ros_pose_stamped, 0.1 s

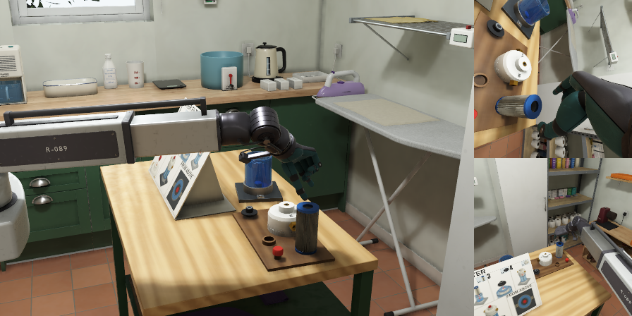R 782 -226 182, 33 -34 -88, 71 70 0, 41, tips 15 6 122, 15 88 122, 6 37 87, -9 31 78, -19 32 70. Base. Camera 113 -1201 690, 41 84 -34, 90 -44 0
pose: {position: {x: 0.7816, y: -0.2265, z: 0.1817}, orientation: {x: 0.375, y: 0.895, z: -0.093, w: 0.225}}
gripper: {position: 0.0410}
thumb: {thumb_x: 0.0152, thumb_y: 0.0065, thumb_z: 0.1221}
index: {index_x: 0.0154, index_y: 0.0885, index_z: 0.1223}
middle: {middle_x: 0.0061, middle_y: 0.0366, middle_z: 0.0871}
ring: {ring_x: -0.0089, ring_y: 0.0311, ring_z: 0.0783}
little: {little_x: -0.0186, little_y: 0.0322, little_z: 0.0703}
base: {forward: 0.0000, left: 0.0000, turn_left: 0.000}

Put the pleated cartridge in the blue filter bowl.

pose: {position: {x: 0.7825, y: -0.2264, z: 0.1588}, orientation: {x: 0.375, y: 0.895, z: -0.093, w: 0.224}}
gripper: {position: 0.0407}
thumb: {thumb_x: 0.0152, thumb_y: 0.0066, thumb_z: 0.1221}
index: {index_x: 0.0152, index_y: 0.0877, index_z: 0.1221}
middle: {middle_x: 0.0060, middle_y: 0.0366, middle_z: 0.0871}
ring: {ring_x: -0.0091, ring_y: 0.0310, ring_z: 0.0783}
little: {little_x: -0.0180, little_y: 0.0323, little_z: 0.0705}
base: {forward: 0.0001, left: 0.0003, turn_left: 0.000}
